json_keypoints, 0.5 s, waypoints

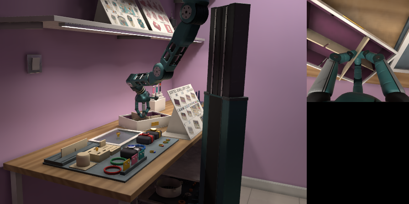R 161 -450 80, -5 -3 -100, 95 32 -6, 0, tips 0 -12 153, 6 3 150, -6 3 152. Base. Camera 783 1263 489, -37 -91 -17, -93 37 2
{"arm": {"points": [166.7, -445.4, 200.0, 151.2, -452.7, 80.8, 170.1, -446.4, 79.6], "thumb": [0.0, -11.8, 152.7], "index": [5.9, 3.4, 150.1], "middle": [-5.5, 3.2, 151.6]}, "base": [0.0, 0.0, 0.000]}

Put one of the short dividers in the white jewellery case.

{"arm": {"points": [166.9, -446.1, 186.0, 149.1, -453.5, 66.9, 172.3, -445.6, 65.5], "thumb": [0.0, 6.0, 143.1], "index": [-9.8, -5.5, 139.0], "middle": [12.9, -7.2, 137.8]}, "base": [-0.2, 0.0, 0.001]}
